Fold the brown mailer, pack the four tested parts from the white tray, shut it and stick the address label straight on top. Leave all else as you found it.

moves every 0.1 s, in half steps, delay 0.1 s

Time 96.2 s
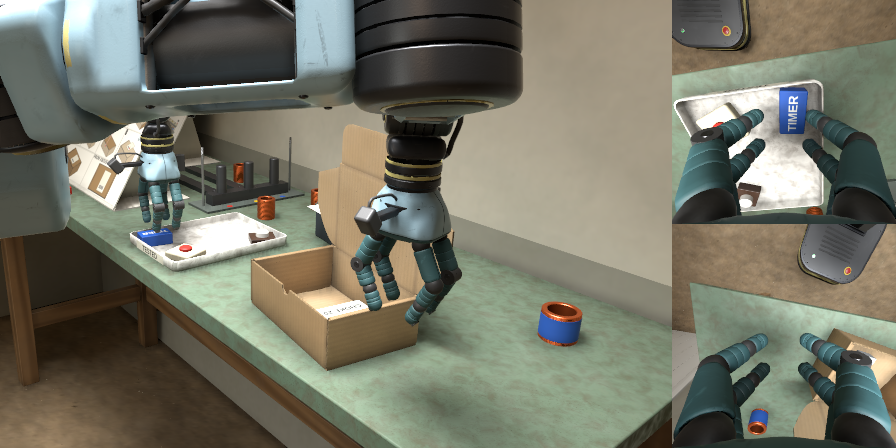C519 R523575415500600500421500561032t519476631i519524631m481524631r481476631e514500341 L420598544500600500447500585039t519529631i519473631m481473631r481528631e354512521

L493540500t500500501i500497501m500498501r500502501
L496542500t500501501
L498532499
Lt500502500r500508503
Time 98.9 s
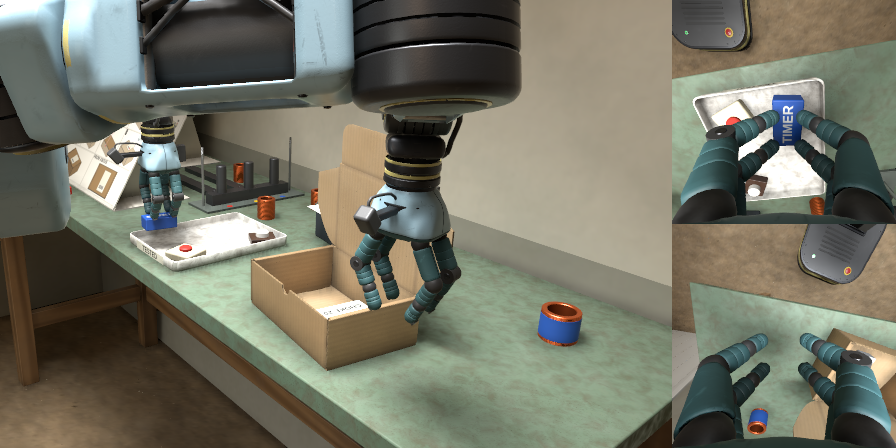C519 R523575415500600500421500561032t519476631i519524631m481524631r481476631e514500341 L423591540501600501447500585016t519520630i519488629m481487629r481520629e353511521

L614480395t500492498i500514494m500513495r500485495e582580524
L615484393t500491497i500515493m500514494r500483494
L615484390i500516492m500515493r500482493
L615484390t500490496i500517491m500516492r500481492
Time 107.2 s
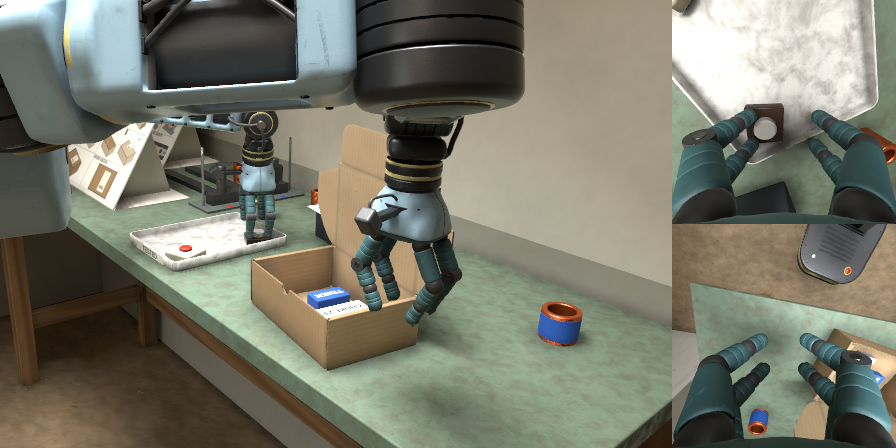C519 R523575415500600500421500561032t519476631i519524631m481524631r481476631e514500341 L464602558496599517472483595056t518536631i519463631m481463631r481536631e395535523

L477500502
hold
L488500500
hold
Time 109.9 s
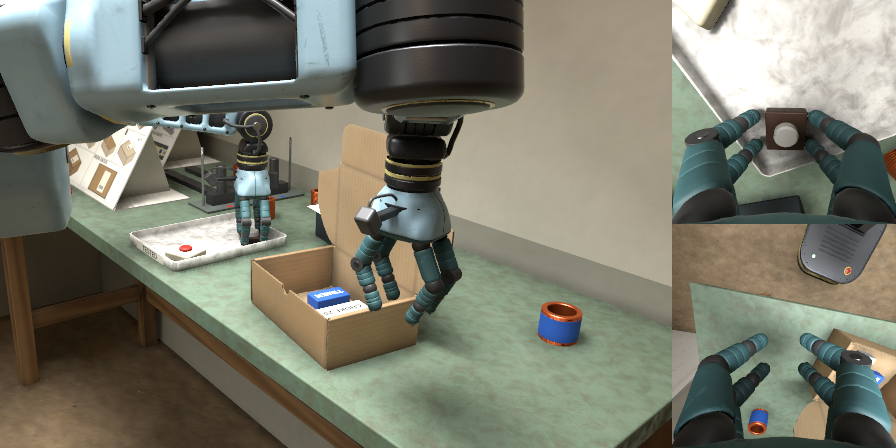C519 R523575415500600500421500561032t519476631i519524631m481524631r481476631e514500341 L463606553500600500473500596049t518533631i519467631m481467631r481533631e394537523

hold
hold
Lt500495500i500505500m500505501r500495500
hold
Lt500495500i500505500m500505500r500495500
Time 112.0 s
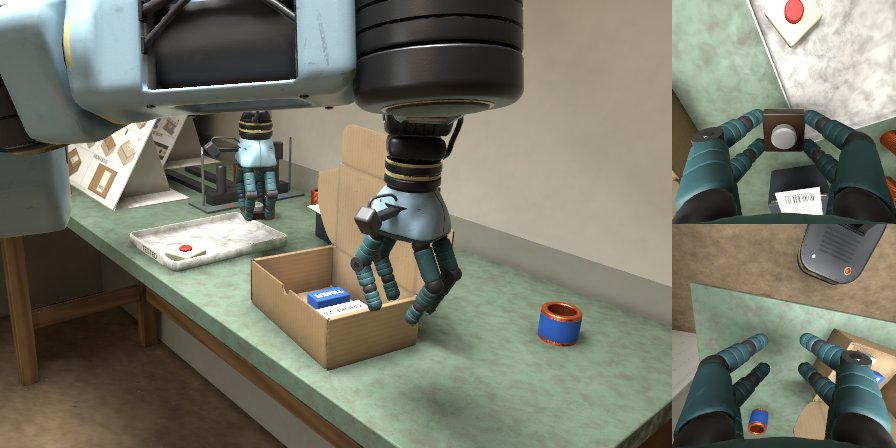C519 R523575415500600500421500561032t519476631i519524631m481524631r481476631e514500341 L468587533500600501466499594039t518527631i519472631m481473631r481528631e391533525

L542480340498484499500
L550486342498484499500
L555490346498484499500
L561494352498484499500
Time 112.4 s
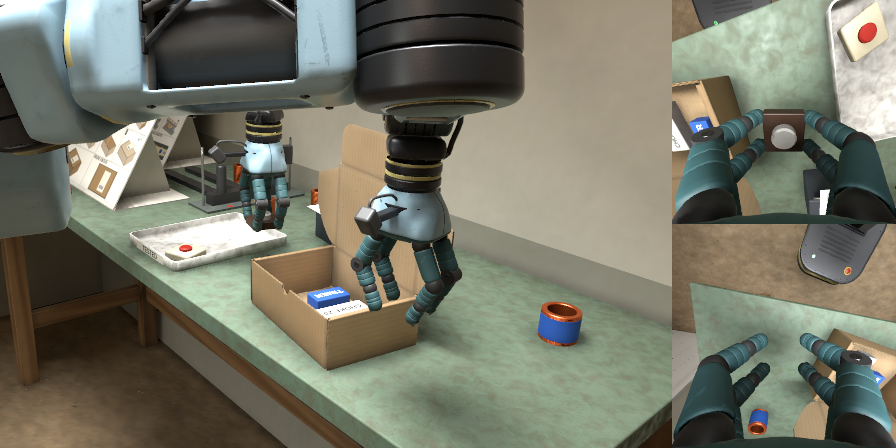C519 R523575415500600500421500561032t519476631i519524631m481524631r481476631e514500341 L474584509499600501458499591039t518527631i519472631m481473631r481528631e399537522

L563496355498484499500
L561506366498484499500
L556522379498486499500
L544544405500490500500
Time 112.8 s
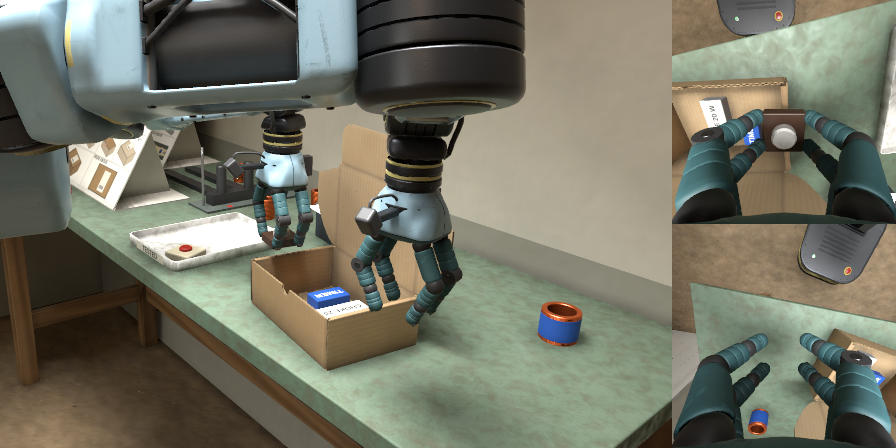C519 R523575415500600500421500561032t519476631i519524631m481524631r481476631e514500341 L483584488499600501451499587039t518527631i519472631m481473631r481528631e413541515

L527568439500494500500
L513586468
L503598488
L498592496
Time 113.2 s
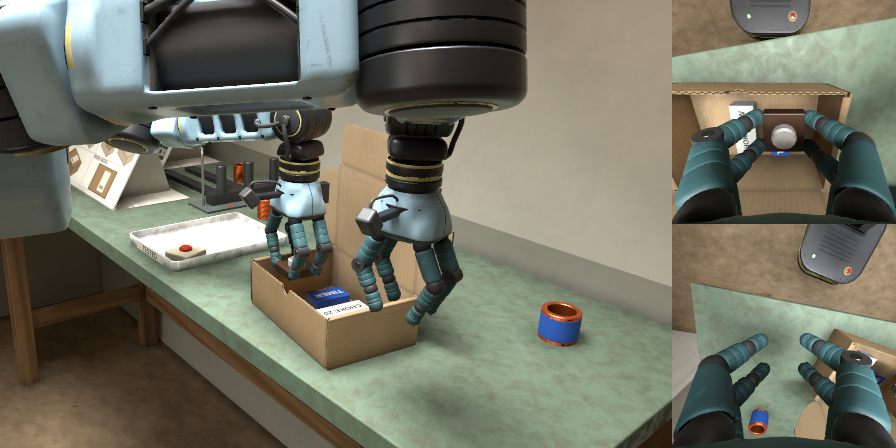C519 R523575415500600500421500561032t519476631i519524631m481524631r481476631e514500341 L489592476499600501447499585039t518527631i519472631m481473631r481528631e421545508

L496578500
L497556501
hold
hold
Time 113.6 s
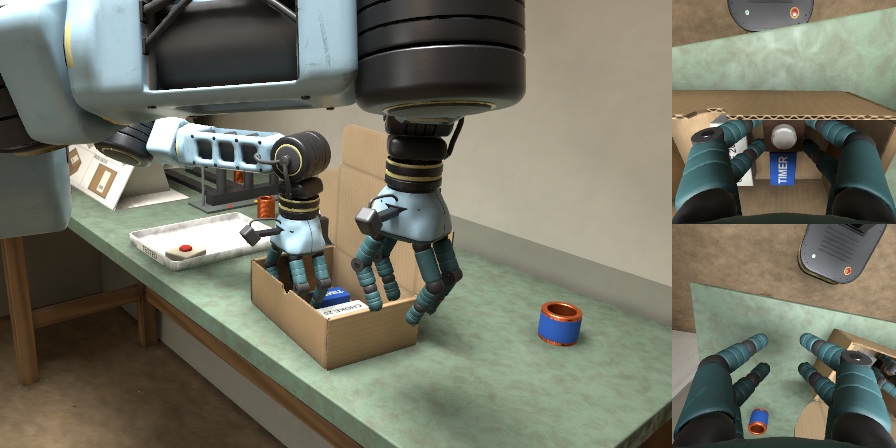C519 R523575415500600500421500561032t519476631i519524631m481524631r481476631e514500341 L489605475499600500447499585039t518527631i519472631m481473631r481528631e420549505

hold
hold
Lt500488497i500519494m500519494r500481494
L498498499t500496500i500507499m500506499r500493499
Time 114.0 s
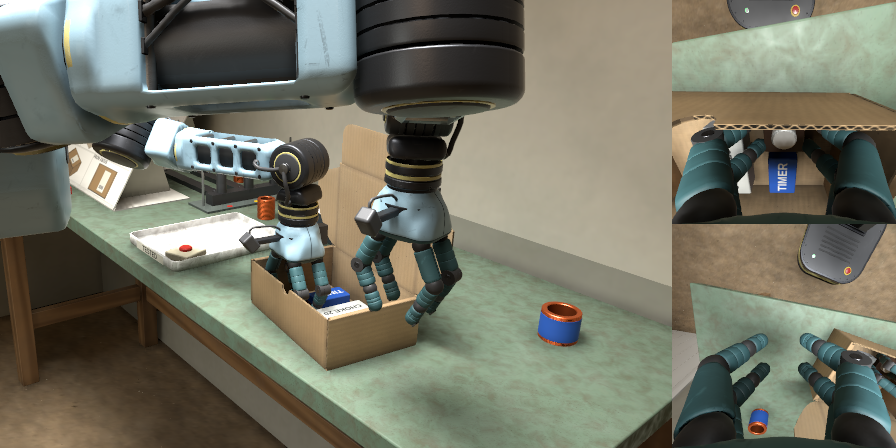C519 R523575415500600500421500561032t519476631i519524631m481524631r481476631e514500341 L489606475499600500447500585039t518527631i519472631m481473631r481528631e419549505

Lt500501500i500499500m500499500r500501500
L498496499t500503500i500497500m500497500r500503500
L498494499t500503500i500496500m500496500r500503500
L498488499
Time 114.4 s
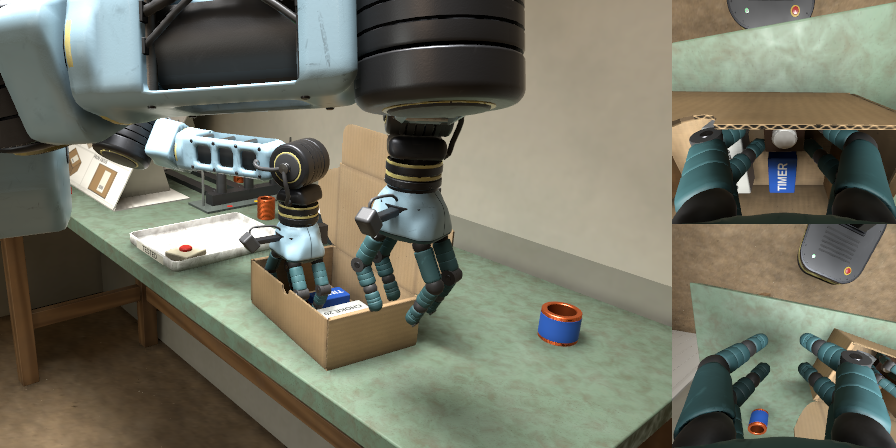C519 R523575415500600500421500561032t519476631i519524631m481524631r481476631e514500341 L489606475499600500447499585044t518530631i519470631m481471631r481531631e419549505

L498458499t500501500
L497422501m500497500
L495392504500498500500r500501500
L486382510500496500500t500501500
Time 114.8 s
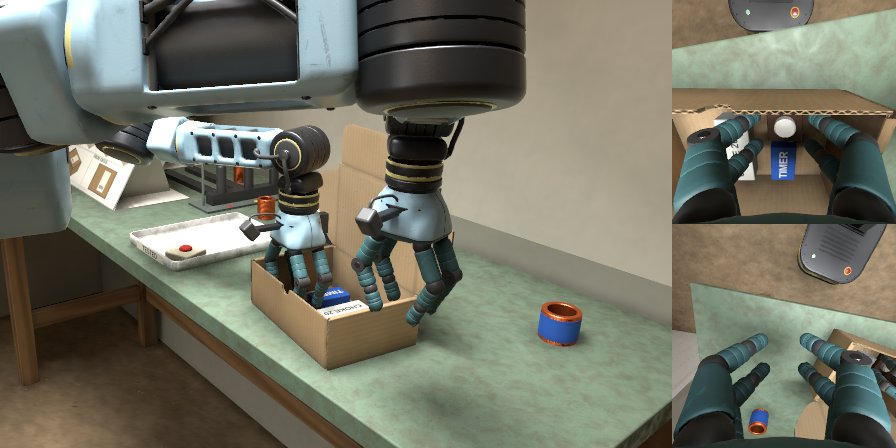C519 R523575415500600500421500561032t519476631i519524631m481524631r481476631e514500341 L490600475500600500447499585047t518532631i519468631m481468631r481532631e420548506

L460398534500490500500
L431426560500482500500
L407458588500476500500
L391482601499472502500
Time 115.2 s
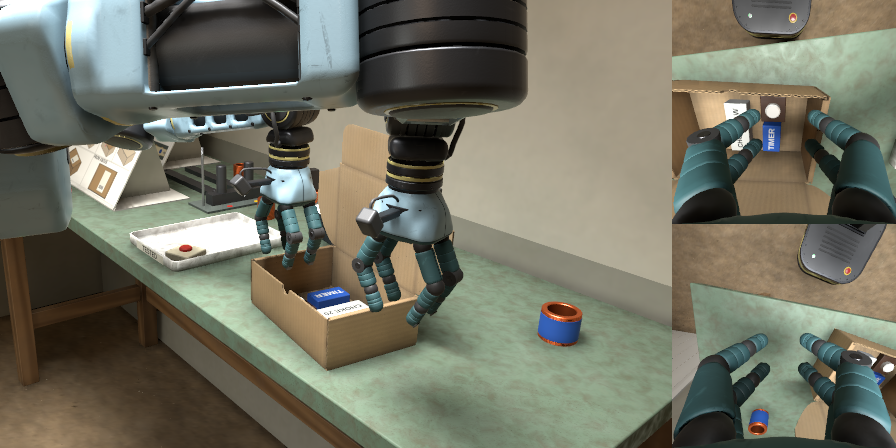C519 R523575414500600500421500561032t519476631i519524631m481524631r481476631e514500341 L484585480500600500442500582048t518532631i519468631m481467631r481532631e417543511

L384500609499470502500
L381510609501470503500
L383516610501468503500
L383518610501468503500
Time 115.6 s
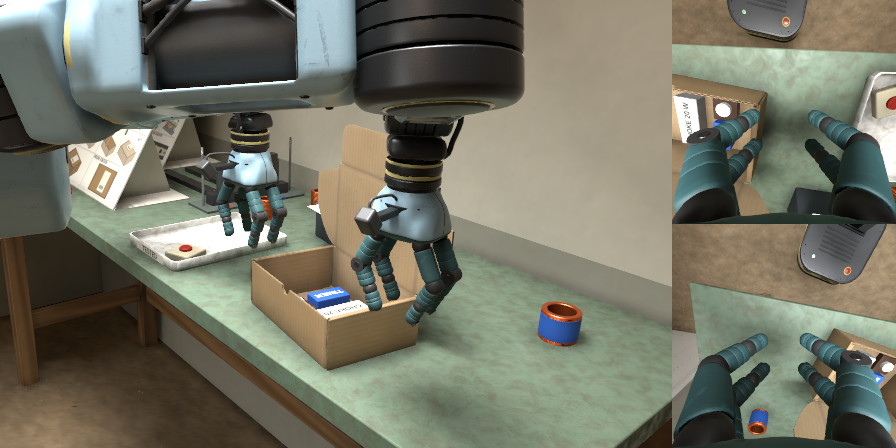C519 R523575415500600500421500561032t519476631i519524631m481524631r481476631e514500341 L468585496500600500431500572048t518532631i519468631m481467631r481532631e398541520

L383518610502468501500
L383518610502470501500
L384520609502470501500
L389524605502470501500
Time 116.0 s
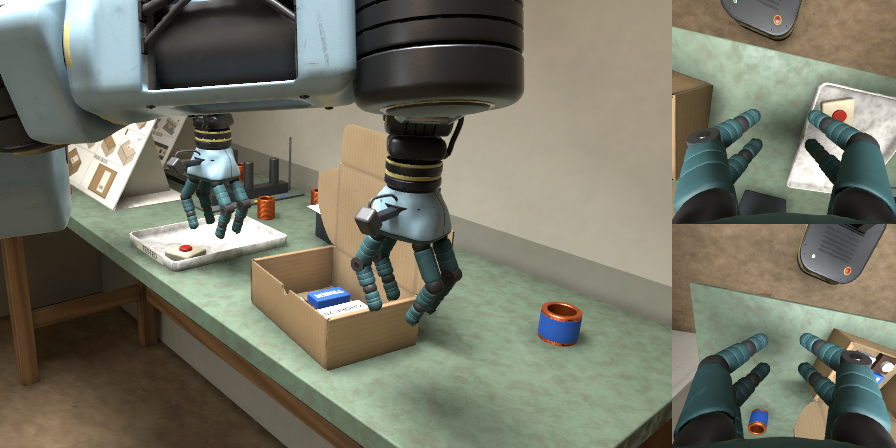C519 R523575415500600500421500561032t519476631i519524631m481524631r481476631e514500341 L450588513500600500420500559048t518532631i519468631m481467631r481532631e377534524

L408536586500476500500
L432548563500482500500
L458542537
L479526518502494501500
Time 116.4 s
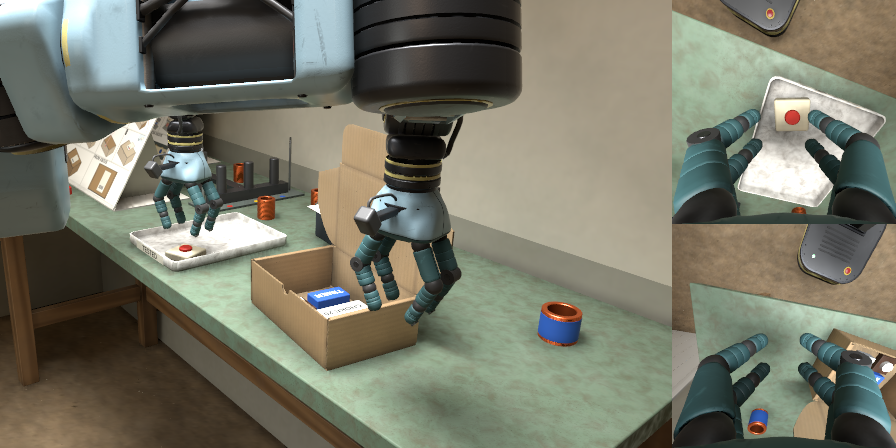C519 R523575415500600500421500561032t519476631i519524631m481524631r481476631e514500341 L437593526500600499413500549048t518532631i519468631m481467631r481532631e362524523

L491510506
hold
hold
L498500499500500500500
hold
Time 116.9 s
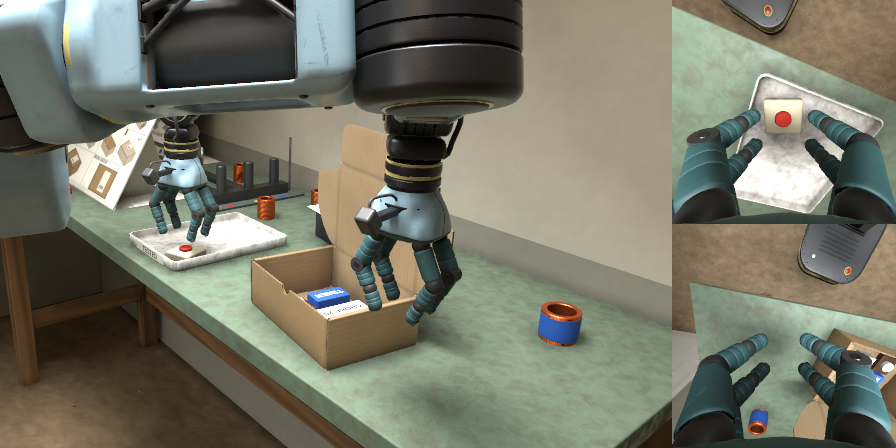C519 R523575415500600500421500561032t519476631i519524631m481524631r481476631e514500341 L435596527500600500412499547048t518532631i519468631m481467631r481532631e361523523

hold
L502514501t500505500i500495500m500495500r500505500
L503530507500498500500
L503542507i500495500
